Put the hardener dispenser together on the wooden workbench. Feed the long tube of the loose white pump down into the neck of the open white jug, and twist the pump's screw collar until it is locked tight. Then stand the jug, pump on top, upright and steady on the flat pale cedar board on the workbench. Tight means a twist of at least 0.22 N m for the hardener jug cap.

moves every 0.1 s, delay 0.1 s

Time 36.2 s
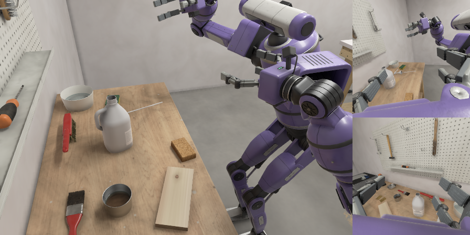C536 R490559501432508427432531566128e532605613 L545582424446509583583493555128e625647362

hold
L494505501501501500500
L485512501502502500500
L474520502503503499500
L465526503503503499500
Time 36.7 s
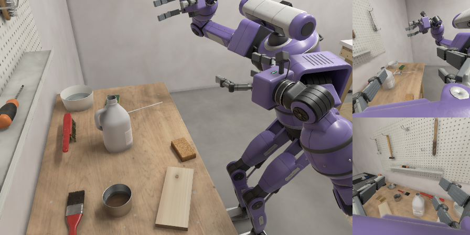C536 R490559501432508427432531567128e532605613 L540586424447507585584492553128e624648363

L460529503503503499500
L459531503502503498500
L460531503501503497500
L460531503499502497500
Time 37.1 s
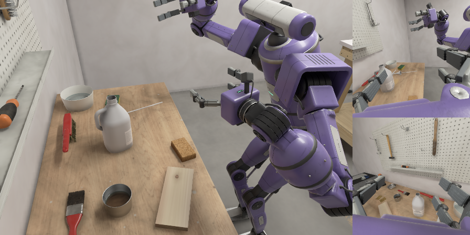C536 R490559501432509427432530567128e532605613 L523599425453505588587488547128e615653365

L459532503498502496500
L459531503497501496500
L459531502495500496500
L460531502493500496500
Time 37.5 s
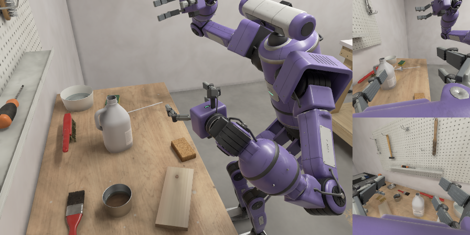C536 R490559501432509427432530567128e532605613 L505613427457510590588484544128e603654366

L460532503492500497500
L459532503491500497500
L459531502489499496500
L459531502488499497500
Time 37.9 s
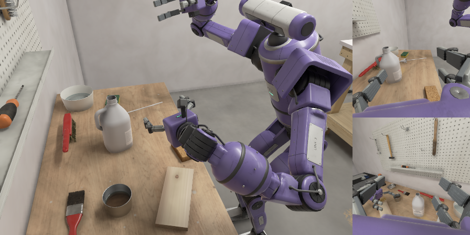C536 R490559501432509427432530567128e532605613 L487627428459523588588485545128e589652367

L459531502487499497500
L459532502486498497500
L459531502484498498500
L460532502483498499500
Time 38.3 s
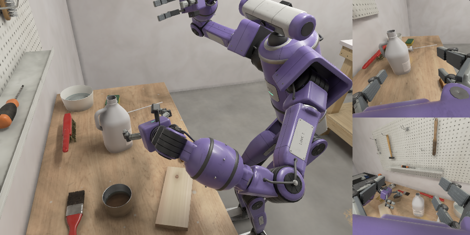C536 R490559501432509427432530567128e532605613 L469642429460541582587491548128e574646370

L463532505485498499500
L467532508488498499500
L476528511492498500500
L486521512496499500500
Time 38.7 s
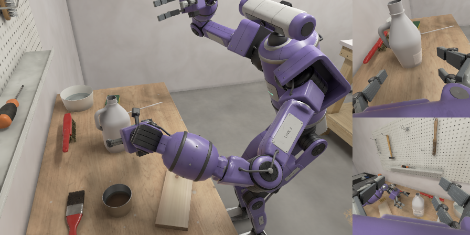C536 R490559501432509427432530567128e532605613 L453656432460557572587499550128e560643376

L493513508
hold
L500500500
hold
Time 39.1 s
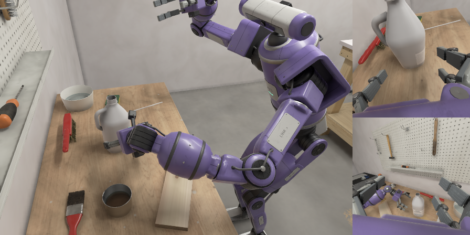C536 R490559501432508427432530567128e532605613 L450661435460559570587500550128e557644380

L500500500
L498502504e498504504
L495505509
L491508516
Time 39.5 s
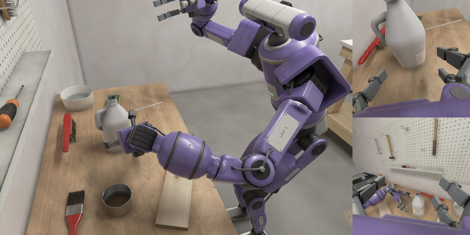C536 R490559501432508427432530567128e532605613 L450661436459559570586500550128e556645380

L487509521
L486508524
L487506523
L487504523
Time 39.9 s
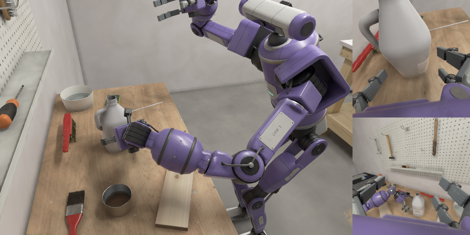C536 R490559501432508427432531567128e532605613 L444665446460559570587500550128e551646386

L487505523
L489504519
L492503515500499500469
L495501509
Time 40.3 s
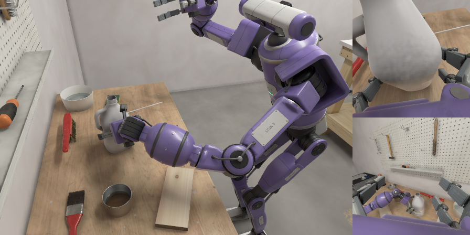C536 R490559501432508427432531567128e532605613 L439667455460559570586500550128e545646392

L498500504
hold
L500500500
hold
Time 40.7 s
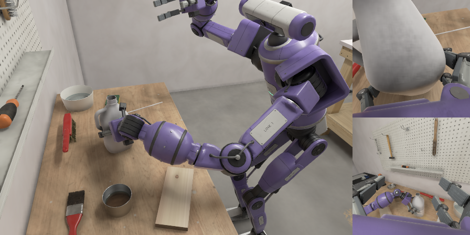C536 R490559501432508427432530567128e532605613 L438667457459559570586500551110e544646394

hold
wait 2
R495512502501500498491 L502496497
R489525504502500496475 L505492493500499500500
R485537505503500493500 L514489490500494500500
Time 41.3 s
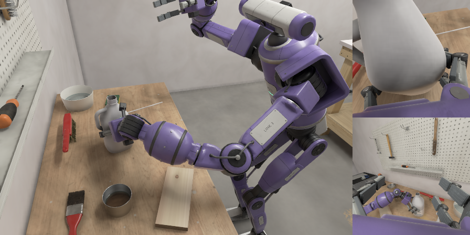C536 R489561501432510427432531567128e532607613 L438667456459559570586500551109e544646394

R483545506505500491460 L524486489500488500500
R482548507507499489460 L531486492500485501500e533508472
R482549508509499487460 L533488497501485502500
R480551509511500485466 L534489498501485501500
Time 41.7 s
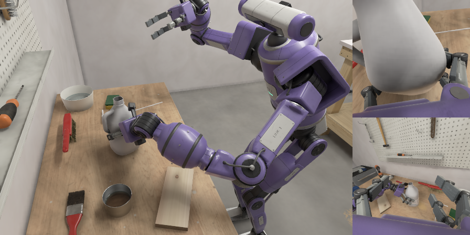C536 R481580504435524427436535569104e533619613 L447665452448560561576500565109e555649384

R480550509512500484470 L533489497501485501500
R481550508514500483500 L532492496501485502500
R482550508515500482478 L529496497500487501500
R481549509517500482500 L519498498500491501500
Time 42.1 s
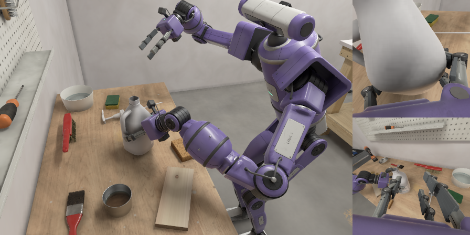C536 R471603507445552434444536575054e534615614 L462664451434559546557499582109e569653376

R480550510518500482486e476485483 L508500499500496501500
R480550510519501481500e466502473 L502501500500499501500
R481551509520502481495 L499504500500500501519
R482550508521503482500 L500502500
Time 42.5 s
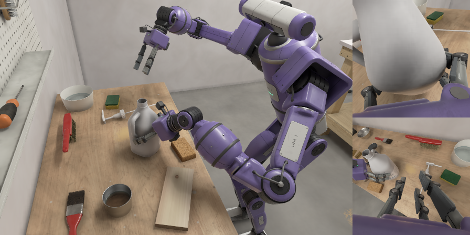C536 R462626511465581452453529584032e524609607 L468667451430560540550499587109e574656376

R483550507521503483500 L502502500
R485549504518503487500 L501503499500500500500
R488546502513503491500 L501504499
R492537500507502495500
